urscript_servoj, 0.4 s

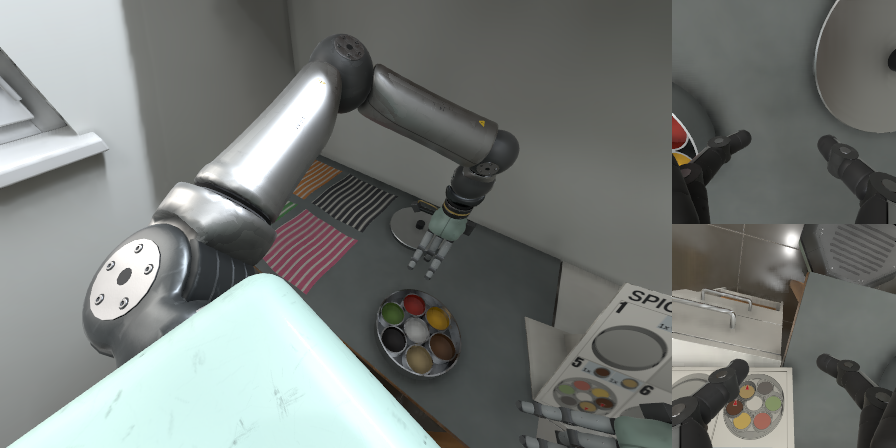R joints 120 56 -120 139 -75 7 56, 369 -250 896, 1 0 -100, -42 91 -1, 61, tips 0 -41 145, 23 104 128, 0 37 147, -23 102 129. L joints 111 20 -122 92 -66 20 -13, 563 123 877, -2 0 -100, 99 11 -1, 60, tips 0 40 145, 23 -103 129, 0 -37 146, -23 -102 130. Torso joints 663. Base. Head 45 48. Camera 111 55 1388, 47 47 -74, 71 -71 0
servoj([2.1026, 0.9730, -2.0901, 2.4338, -1.3062, 0.1211, 0.9705]) # right
rq_move(132) # right
set_thumb([0.000, -0.041, 0.145]) # right
set_index([0.023, 0.104, 0.128]) # right
set_middle([0.000, 0.037, 0.147]) # right
set_ring([-0.023, 0.102, 0.129]) # right
servoj([1.9457, 0.3495, -2.1289, 1.6011, -1.1449, 0.3485, -0.2338]) # left
rq_move(134) # left
set_thumb([0.000, 0.040, 0.145]) # left
set_index([0.023, -0.103, 0.129]) # left
set_middle([0.000, -0.037, 0.146]) # left
set_ring([-0.023, -0.102, 0.130]) # left
set_torso([0.663])
set_base([0.000, 0.000, 0.0000])
set_head([0.7858, 0.8361])

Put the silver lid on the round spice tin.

rq_move(133) # right
set_middle([0.000, 0.036, 0.147]) # right
set_ring([-0.023, 0.104, 0.127]) # right
servoj([1.8970, 0.3201, -2.2169, 1.3243, -1.1247, 0.4304, -0.4591]) # left
set_thumb([0.000, 0.040, 0.144]) # left
set_ring([-0.023, -0.104, 0.128]) # left
